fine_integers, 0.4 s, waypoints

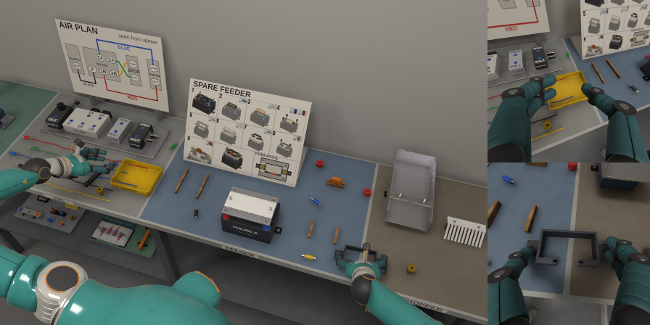R 478 -377 888, 72 5 -69, 15 -99 8, 112, tips 0 -65 146, 12 64 147, -12 64 147. L 479 440 1042, 77 -27 -58, -33 -94 0, 38, tips 0 28 146, 12 -27 147, -12 -27 147. Base. Camera -178 -278 2054, 59 23 -77, 33 -94 -3
47824,-37654,88815,28607,2654,12298,11163,0,-6482,14561,1151,6372,14663,-1152,6410,14651,47931,44024,104196,26252,-4498,13525,3777,0,2810,14570,1152,-2667,14679,-1151,-2687,14682,0,0,0

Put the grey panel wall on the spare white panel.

47892,-37646,88405,28590,2644,12302,10212,0,-5771,14559,1152,5572,14663,-1151,5610,14651,47923,44033,104207,26247,-4496,13532,3845,0,2891,14541,1151,-2658,14667,-1152,-2632,14619,7,2,0
